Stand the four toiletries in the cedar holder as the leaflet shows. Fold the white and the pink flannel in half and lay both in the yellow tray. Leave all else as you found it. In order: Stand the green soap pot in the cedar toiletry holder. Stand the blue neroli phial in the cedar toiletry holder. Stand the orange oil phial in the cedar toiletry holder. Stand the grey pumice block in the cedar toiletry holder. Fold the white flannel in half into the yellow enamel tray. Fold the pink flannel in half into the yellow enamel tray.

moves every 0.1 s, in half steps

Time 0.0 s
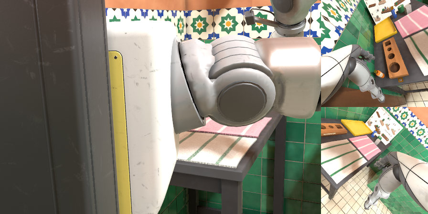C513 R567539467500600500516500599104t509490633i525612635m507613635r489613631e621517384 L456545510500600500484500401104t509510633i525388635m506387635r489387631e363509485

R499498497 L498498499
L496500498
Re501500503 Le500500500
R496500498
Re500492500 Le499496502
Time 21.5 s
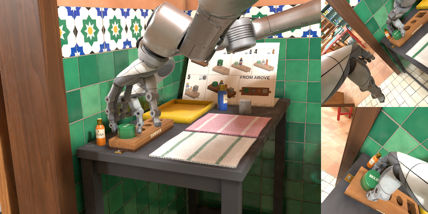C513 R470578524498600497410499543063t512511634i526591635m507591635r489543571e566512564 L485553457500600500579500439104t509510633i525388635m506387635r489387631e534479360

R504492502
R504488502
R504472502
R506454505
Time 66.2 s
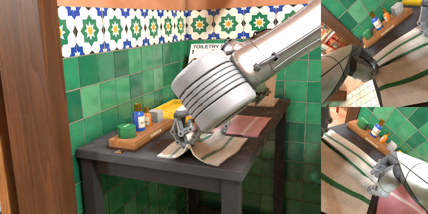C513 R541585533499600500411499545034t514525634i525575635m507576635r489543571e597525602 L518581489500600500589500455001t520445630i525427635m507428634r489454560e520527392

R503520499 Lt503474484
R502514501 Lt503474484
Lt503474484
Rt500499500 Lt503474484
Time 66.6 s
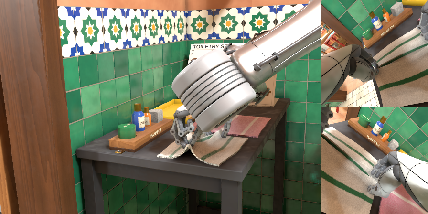C513 R541588533499600500411499545034t514525634i525575635m507575635r489543571e598526602 L518581489500600500589500455001t520445630i525427635m507428634r489454560e520527392

Rt500503500i500499500m500498500 Lt503474484
Rt500508499i500496499m500496499r500500498 Lt503474484
Rt502520495i499490498m500490497r500500497 Lt503474484
Rt504534488i498483495m499484494r500500497 Lt503474484
Rt504537484i498482494m499482493r500500497 Lt503474484
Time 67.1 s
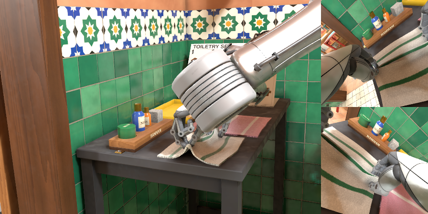C513 R541588533499600500411499545008t518542630i524566633m507566632r489543568e598526602 L518581489500600500589500455001t520445630i525427635m507428634r489454560e520527392

R503500499t502525488i499485495m499486495r500500497 Lt503474484
Rt502524489r500500497 L503496499t503474484
Rt502525488i498485495m500487495r500501497 Lt503474484
R503490499t502527487i497484495m500485494r500501497 Lt503474484
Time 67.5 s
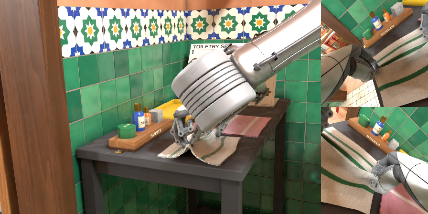C513 R541588533499600500411499545005t518544630i525565634m506565633r489544564e598526602 L518580489500600500589500455001t520445630i525427635m507428634r489454560e520526391

R503478499t503528486i497482494m499484493r500501497 L504498502t503474484
R503466499t503528486i498481493m499483493 L503496504t503474484
R501460498t503530485m499483492r500501498 Lt503474484
R501470498t503530485i498481493m499483492 Lt503474484
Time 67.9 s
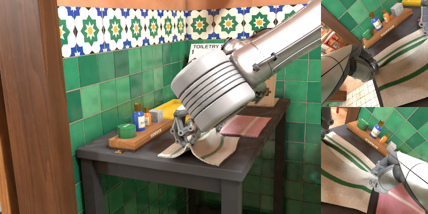C513 R541582533499600500411499545004t518543631i525564634m506563634r489545561e597523602 L518580490500600500589500455001t520445630i525427635m507428634r489454560e520526392

Rt503531484i497480492m499482491r500502499 Lt503474484
R502496501t503531484 Lt503474484
Rt504532484m501482491 Lt503474484
Rt504532484 Lt503474484
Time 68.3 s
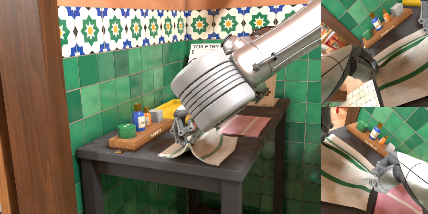C513 R540581533499600500411499545004t518543631i524564635m506563634r489547560e596522602 L518580490500600500589500455001t520445630i525427635m507428634r489454560e520526392

Rt504532484i498479492 Lt503474484
Rt504532483m498481490 Lt503474484
Rt504533483m497480490 Lt503474484
Rt504534482i495479491 Lt503474484
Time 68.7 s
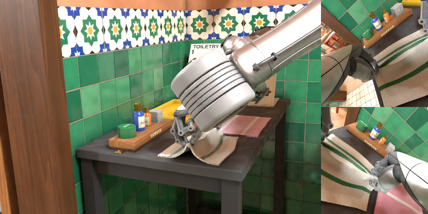C513 R540581533499600500411499545004t517543632i527563635m511563635r489547560e596522602 L518580490500600500589500455001t520445630i525427635m507428634r489454560e520526392

Rt504534482i495479491 Lt503474484
Rt504535482m494480490 Lt503474484
Rt504535482 Lt503474484
Rt504535482 Lt503474484
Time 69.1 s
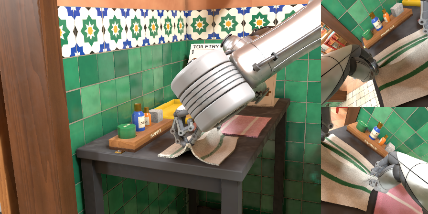C513 R540581533499600500411499545004t517543632i528562635m510563635r489547560e596522602 L518580490500600500589500455001t520445630i525427635m507428634r489454560e520526392

Rt504536481i494479491m495479489 Lt503474484
R502486501t504536481 L504484502t503474484
R501466503t504536481e499486506 L502462505t503474484
R498442513t505536481i496478490e500472513 L500440513501500503500t503474484
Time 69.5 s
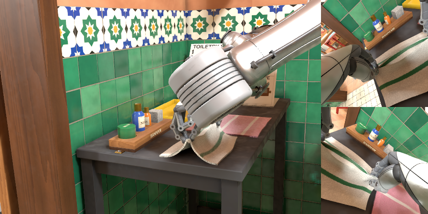C513 R540576533499600500411499545004t517542633i526563636m511563635r489547560e596520603 L518576490500600500589500455001t520445630i525427635m507428634r489454560e519525392

R495428527503498504500t505536481 L496426529504500506500t503474484
R492420538504498506500t505536481m494479489 L495418540503498508500t503474484
R493420546503498508500t505537481 L494416546503498508500t503474484e467470557
R495426554503500508500t505537481i492480491 L500424558504498509500t503474484e467476569
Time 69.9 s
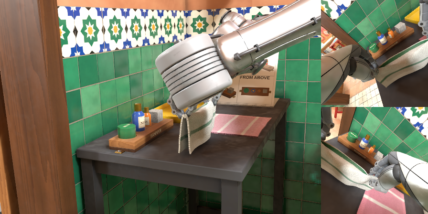C513 R538561541495600502410494544003t517543633i529561635m511563636r489547560e598510609 L517559499495600502590506456001t520444630i525427635m507428635r489454560e513520401

R500434563503500508500t505537481m495478489 L507434571506500510500t503474484e472484587
R509450576505498507500t505537480i493478490 L515452586504500509500t503474484e477498607
R519470595504500509500t505537480m497478488 L524470599504500511500t503474484e484508620
R526486603504500509500t505537480m500479488 L531484607504500511500t503474484e495512630
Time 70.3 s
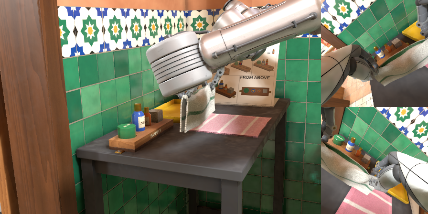C513 R540552558489599505411488543003t517543633i525563636m504561636r489547560e610501619 L519551517488599505589513457001t520444630i525427635m507427635r489454560e509519422

R531496607504500509500t505537480 L533492611504500509500t503474484e504512625
R532500606504500509500t505537480 L533496608504500509500t503475484e511510620
R533500604504502509500t505537480i496476489 L532496606506500510500t503475484e517504616
R531500603504502509500t505537480 L530494605506500510500t503475484e523502610
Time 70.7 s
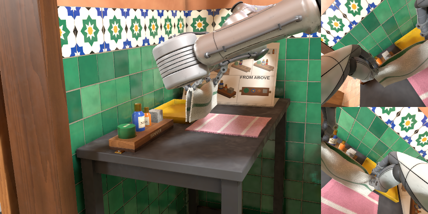C513 R546552580483598508412481543003t517543633i522564636m505560636r489547560e634494628 L525550540482598508588520457001t520444630i525427635m507427635r489454560e511520447

R528500604504500509500t505537480 L527494606506500510500t503475484e527498606
R523502606504500509500t505537480 L519496608506500510500t503475484e529492598
R515502604504500509500t505537480 L506498608506500510500t503475484e530486587
R500500601504500509500t505537480 L488498604506500510500t503475484e529484575
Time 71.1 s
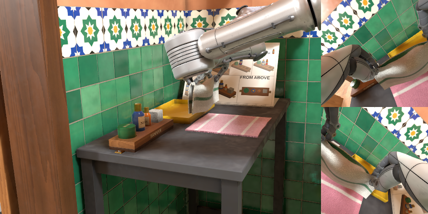C513 R549553600478597510413476542002t517543633i521564636m505560636r489547560e654488630 L528550560476597510587526458001t520444630i525427635m507427635r489454560e517519468

R484500597505500512500t505536480 L472500596506500510500t503475484e525482562
R469502592505502512500t505536480i500475489 L458502588509500509500t503475484e521482551
R457502586504502509500t505536480 L445502582509502509500t502475484e520484544
R448502581504500509500t505536480 L438502578507502508500t502475484e520484539
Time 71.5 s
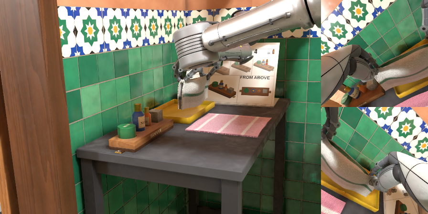C513 R542554622472595513415469542000t518544633i529560635m505560636r489547560e658486630 L519550582470594514585533459001t520444629i525427635m507427635r489454560e522515480

R441502576504500509500t505536480i493478490 L434502577506502510500t502475484e523482543
R438502574504500509500t505536480i491480491 L433502576506500510500t502475485e528484546
R436500573504500509500t505536480i494478490 L432500573506500510500t502475485e534488548
R435502570506500510500t505536480i501475489 L434502568507500508500t502475485e538492548
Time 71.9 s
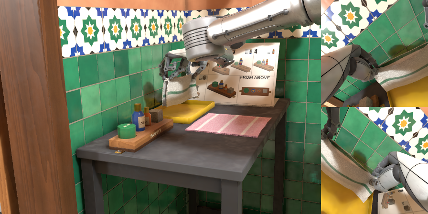C513 R529554638466593516416463540000t518544633i525563636m505559635r489547560e652489630 L506551598464592516583539460001t520444629i525427635m507427635r489454560e528511490

R437504567506502510500t505536480 L440510557505500507500t502475485e542498546
R442508556504502509500t505536480i495477489 L447518543506502505500t502475485i498521493e537506537
R452518538t504535480 L455528527t502475485e532512530
R462528521t504535480i496476489 L470536510t502475485
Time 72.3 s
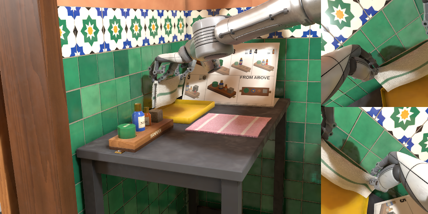C513 R519557649463591518418459540000t518545633i526562636m505559635r489547560e642493629 L497555607462591518582542460000t520443630i525426636m507427635r489454560e535511498

R470536510t504535480 L494540495502500501500t502475484
R488538501t504535480 L514538485t502475484e504512500
R512534490t504535480 L530532481t502475484e497504496
R531530482t504535480 L536530478t502475484e497510492
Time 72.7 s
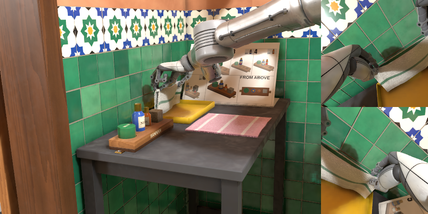C513 R517566650462591518418458540000t518545633i525562636m505559635r489547560e638498628 L499564606462590518581543460000t520443630i525426636m507427635r489454560e535513497

R538528479t504535480 L539530477t502475484e502520492
R538530479t504535480 L539532477t502475484e504524496
R536534478t504535480 L538534479t502475484
R536534478t504535480 L535536480t502475484
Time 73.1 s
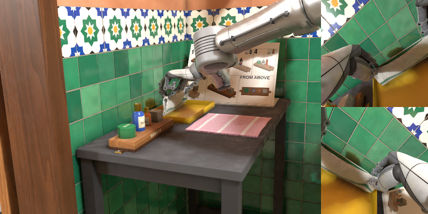C513 R525572646462591518418458540000t518545633i525562636m505559635r489547560e645503629 L507571602462590518581543460000t520443630i525426636m507427635r489454560e535517495

R537534481t504535480 L535538480t502475484
R534534481t504535480 L532538480t502475484
R531534482t504535480 L530538484t502475484
R527532482t504535480e524538492 L525534486t502475484
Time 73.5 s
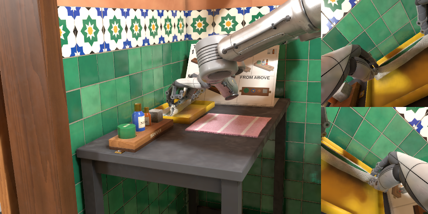C513 R532580643462591518418458540000t518545633i525562636m505559635r489547560e651509628 L513579599462591518581542460000t520443630i525426636m507427635r489454560e536523493

R525528486t504535480e526546489 L522532487t502475484
R520522488t504535480e519540489 L516524490t502475484
Rt504535480e507520495 L508512493t502475484
Rt504535480 Lt502475484
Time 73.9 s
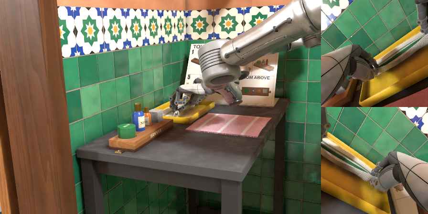C513 R535584642462591518418458540000t518545633i525562636m505559635r489547560e656516626 L516583597462591518581542460000t520443630i525426636m507427635r489454560e538527493

Rt504535480 Lt502475484
Rt504535480 Lt502475484
Rt504535480 Lt502475484
Rt504535480 Lt502475484
R500496496t504535480 L500496496t502475484
Rt504535480 Lt502475484
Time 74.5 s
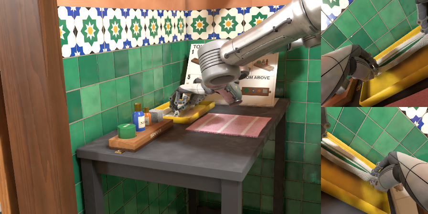C513 R535584642462591518418458540000t518545633i525562636m505559635r489547560e656515626 L516583597462591518581542460000t520443630i525426636m507427635r489454560e538527492

Rt504535480 Lt502475484
Rt504535480 Lt502475484
Rt504535480 Lt502475484
Rt504535481i496477490 Lt502476485
Rt502521489i498487494m501491493r500499502 L501496498t500490494i499514496m499512495r500501502
